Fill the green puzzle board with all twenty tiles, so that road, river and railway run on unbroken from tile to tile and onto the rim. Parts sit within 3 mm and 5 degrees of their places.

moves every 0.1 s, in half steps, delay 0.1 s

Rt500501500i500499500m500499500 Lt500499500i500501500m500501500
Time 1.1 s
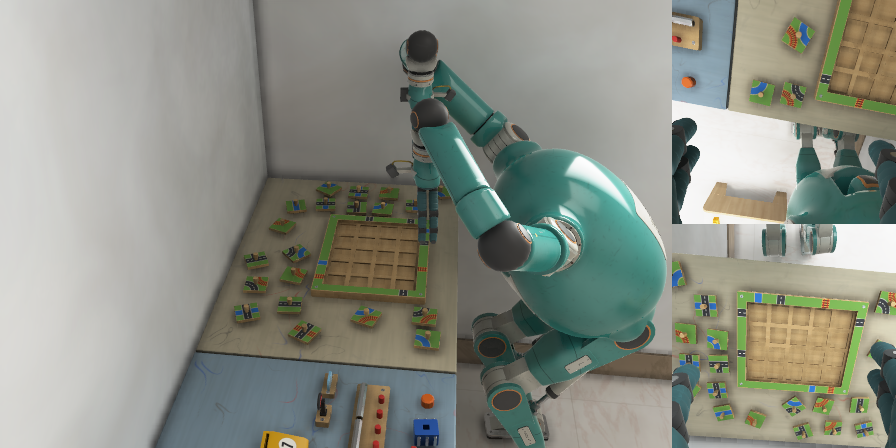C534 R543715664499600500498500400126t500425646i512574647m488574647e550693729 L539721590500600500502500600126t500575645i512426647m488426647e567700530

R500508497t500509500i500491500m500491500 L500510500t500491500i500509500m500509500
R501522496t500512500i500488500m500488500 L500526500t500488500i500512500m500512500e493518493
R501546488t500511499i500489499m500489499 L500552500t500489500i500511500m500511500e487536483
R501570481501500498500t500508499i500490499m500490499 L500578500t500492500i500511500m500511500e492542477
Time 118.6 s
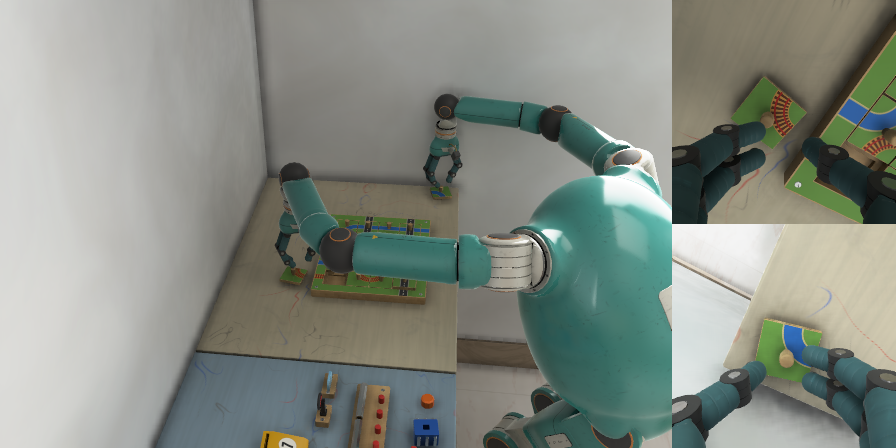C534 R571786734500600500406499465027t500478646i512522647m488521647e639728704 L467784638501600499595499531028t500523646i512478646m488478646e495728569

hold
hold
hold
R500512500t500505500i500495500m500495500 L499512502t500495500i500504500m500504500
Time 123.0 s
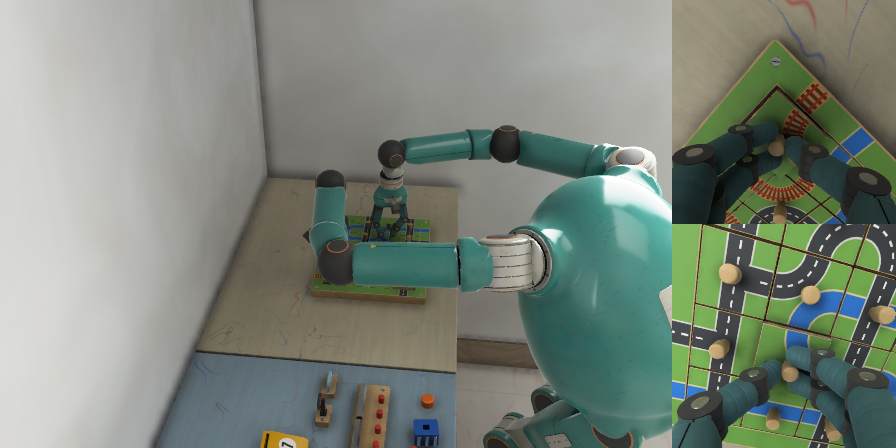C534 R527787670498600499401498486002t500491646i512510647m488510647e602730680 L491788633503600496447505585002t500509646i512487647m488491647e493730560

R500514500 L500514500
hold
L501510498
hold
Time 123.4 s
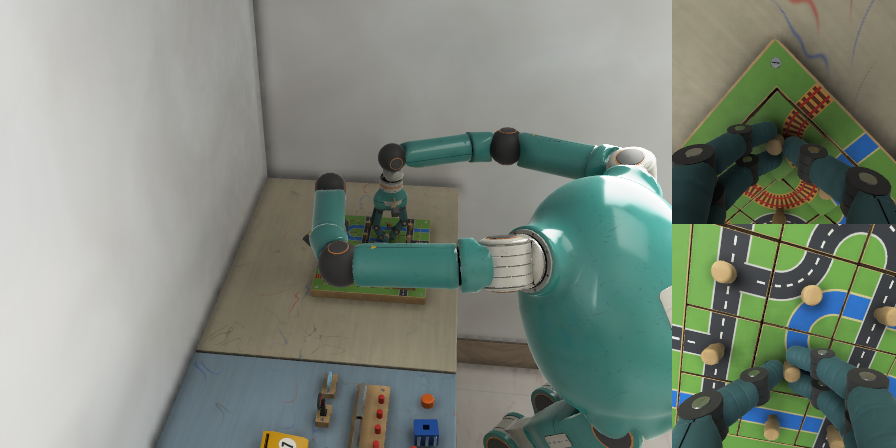C534 R527789670498600499401498486001t500492646i512510647m488510647e602731680 L491789633503600496447505585001t500507645i512486648m488491647e493731560

hold
L501500498
L503492500
L502486501
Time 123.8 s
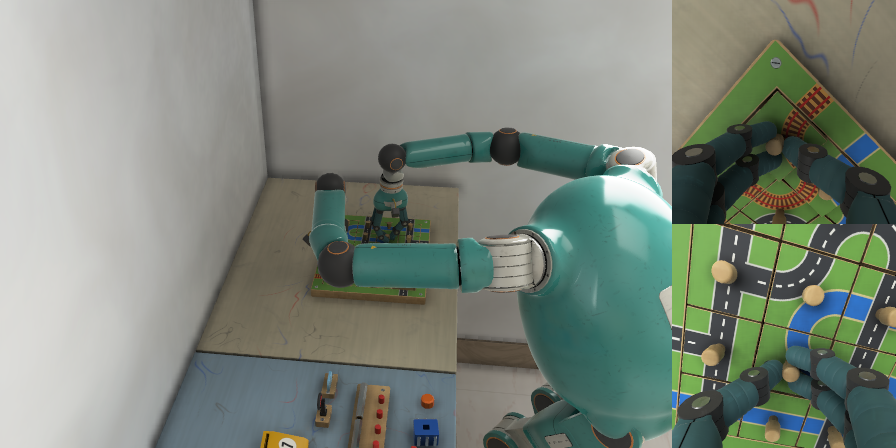C534 R527789670498600499401498486001t500491646i512510647m488510647e602731680 L491789633503600496447505585001t500508645i512487647m488492647e493730560

L500484500
L498490499
L500496500
hold
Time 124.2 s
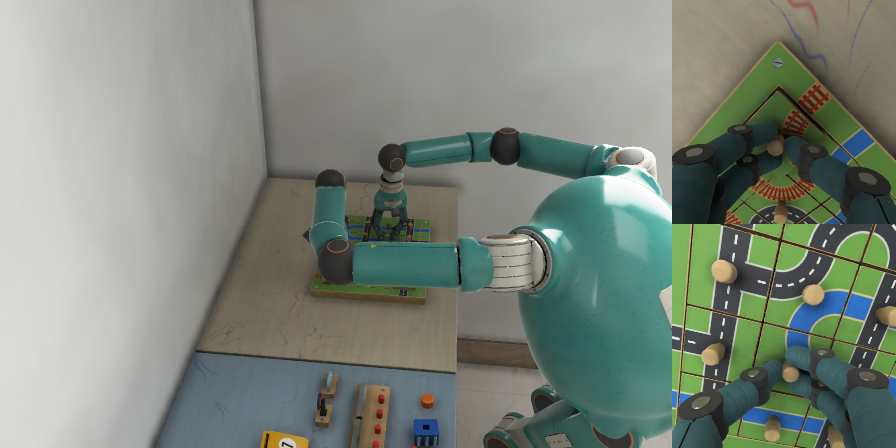C534 R527789670498600499401498486001t500491646i512510647m488510647e602731680 L491786633503600496447505585002t500508645i512487647m488492647e493729560

hold
L500500503491502499500
L499500504483502500500
R500502500 L499502504487500501500
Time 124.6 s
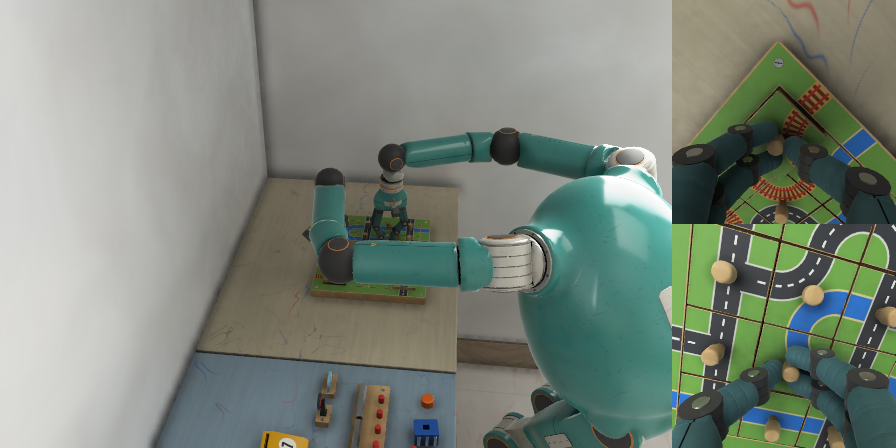C534 R527789670498600499401498486001t500491646i512510647m488510647e602731680 L491786633503600492448509585002t500508645i512487647m488492647e493729561

L499506502
L498510499
L500514500
L500514500
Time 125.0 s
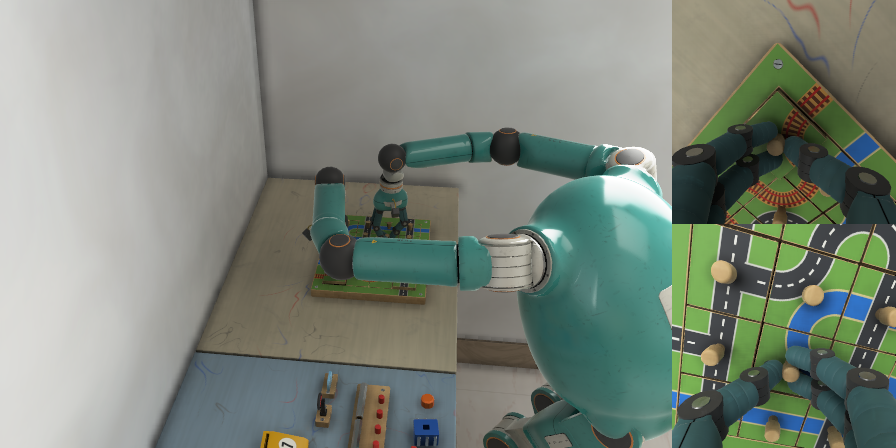C534 R527789670498600499401498486001t500491646i512510647m488510647e602731680 L491788634503599488448512585002t500508645i512487647m488492647e494730565

L500514500
hold
hold
L500502500
